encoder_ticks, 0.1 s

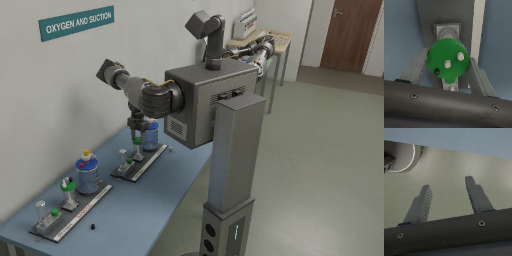R joints 113 66 -121 135 -77 0 -72, 358 -399 283, 0 0 -100, 75 -66 0, 52. L joints 92 -1 -128 83 -52 6 -83, 514 47 137, 0 0 -100, -98 -20 0, 58. Torso joints 882. Base. Camera -844 939 1052, 65 -61 -46, -67 -74 6
3336,2795,669,3583,1176,2048,1232,52,3094,2032,589,2996,1454,2117,1108,58,882,0,0,2048

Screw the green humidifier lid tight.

3336,2795,671,3583,1175,2049,1232,52,3098,2028,580,2996,1463,2122,749,49,882,0,0,2048
